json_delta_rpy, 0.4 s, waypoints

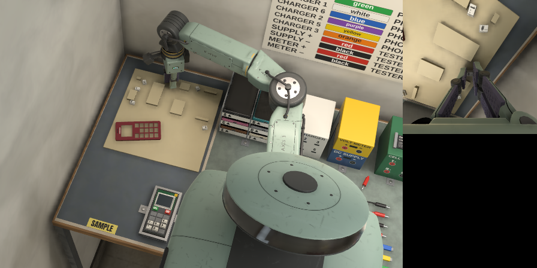R 704 375 29, 0 0 -100, 89 46 0, 13. Base. Camera -330 93 1525, 50 9 -86, 26 -97 5

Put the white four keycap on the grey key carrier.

{"arm": {"position": {"x": -45.0, "y": -7.0, "z": 37.2}, "rotation": {"roll": 0.0, "pitch": 0.0, "yaw": -7.3}, "grip": 0.09}, "base": {"forward": 0.1, "left": 0.0, "turn_left": 0.0}}
